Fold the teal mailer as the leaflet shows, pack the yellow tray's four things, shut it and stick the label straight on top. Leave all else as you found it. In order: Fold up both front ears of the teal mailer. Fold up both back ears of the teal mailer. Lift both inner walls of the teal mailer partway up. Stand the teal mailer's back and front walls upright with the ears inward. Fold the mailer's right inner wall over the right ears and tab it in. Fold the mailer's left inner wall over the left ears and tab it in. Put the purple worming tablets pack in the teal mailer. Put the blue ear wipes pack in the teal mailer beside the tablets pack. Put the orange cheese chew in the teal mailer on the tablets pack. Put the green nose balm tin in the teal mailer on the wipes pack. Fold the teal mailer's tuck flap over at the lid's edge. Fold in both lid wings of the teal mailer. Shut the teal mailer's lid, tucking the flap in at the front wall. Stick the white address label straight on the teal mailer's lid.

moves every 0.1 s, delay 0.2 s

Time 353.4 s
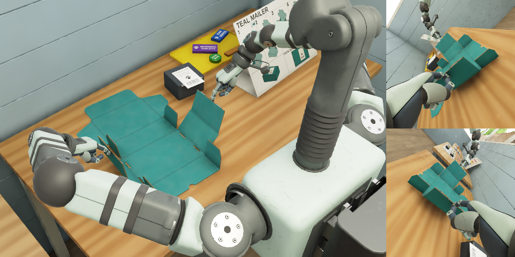C544 R522717514497600498408496461000t528565579i524594601m505534554r491532549e594641482 L430716440503600502440503420000t528434580i524407602m504466554r491469549e444640364

R453512483501500498500i500498501 L528512541499500502500
R469509489i500499501 L518509527
R488504495i500499501 L507504510
Li500499499
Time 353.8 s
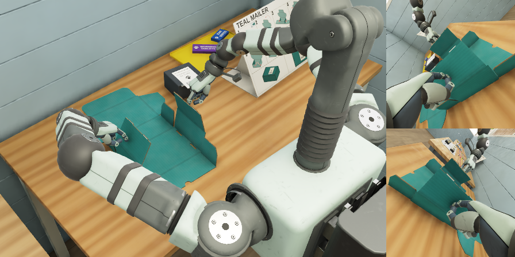C544 R503722508500600499408500460000t528565579i524590602m505534554r491532549e578645481 L439722458501600500440501420000t528434580i524408603m504466554r491469549e449644378

Ri500501500
Ri500503499
R501499500i500504499 L500499499
R502499499i500505499e500505501 L501499498
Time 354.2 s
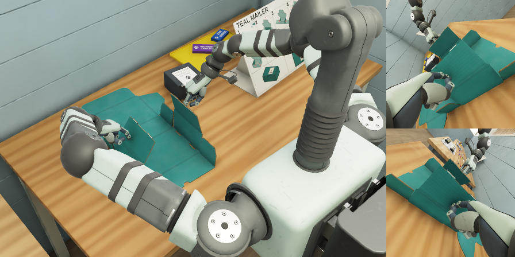C544 R504722508500600500408500461000t528565579i524590603m505534554r491532549e578645481 L440721457500600501440501420000t528434580i524409602m504466554r491469549e449644378

R506499495i500504499 L505499495
R511499491i500503499 L510499491e497499494
R517498486501500500500i500500499 L517499485e495496488
R522498482i501500499 L522499481e494494484
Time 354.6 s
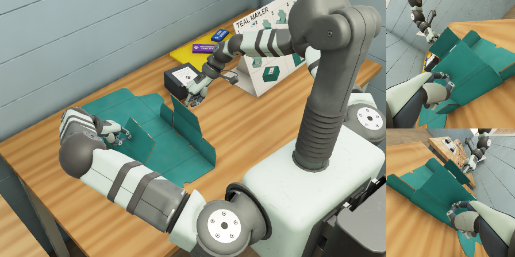C544 R507722506500600500408500461000t528565579i523593602m505534554r491532549e581645482 L442721455500600501440501420000t528434580i524408602m504466554r491469549e448643376

R524498479i501502499 L525498480e495492483
R525499479 L525499480e496493484
R523500482 L522500481499500500500e497494486
R518499485 L518500484i500499500e497497489
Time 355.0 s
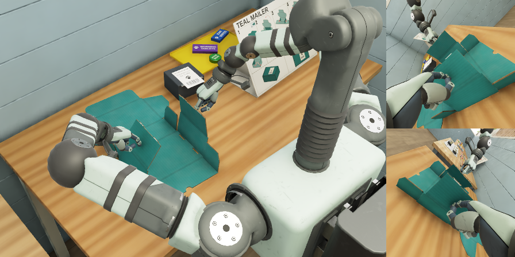C544 R517722498500600500408500461000t528565579i524594602m505534554r491532549e593641482 L452721447500600501440501420000t528434580i524408602m504466554r491469549e445639368

R513499488i501501499 L513500488
R514500496 L504500489i500498500
R526502511500500501500i501500500 L486501481501500499500
R537503524499500503500 L469502473
